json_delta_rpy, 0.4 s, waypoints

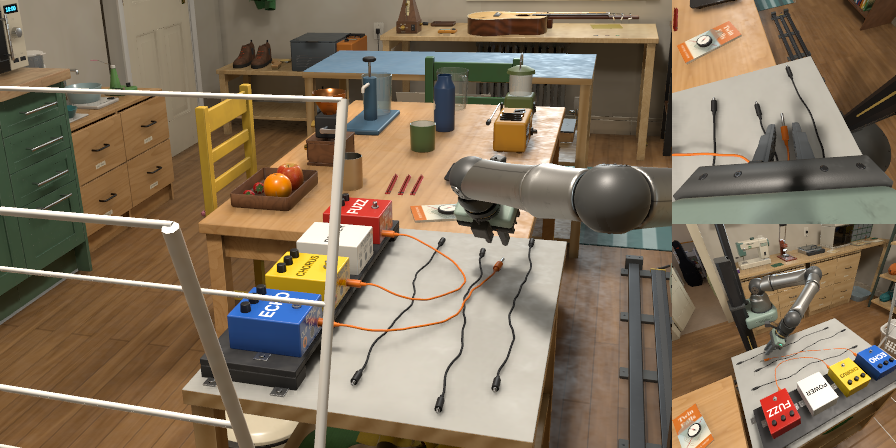R -73 -437 76, -64 14 -75, 21 98 0, 23. Base. Camera 1487 -242 712, -88 -30 -36, -31 95 -4

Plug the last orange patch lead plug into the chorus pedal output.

{"arm": {"position": {"x": -10.1, "y": 1.2, "z": -59.1}, "rotation": {"roll": -0.2, "pitch": -0.3, "yaw": 4.6}}}
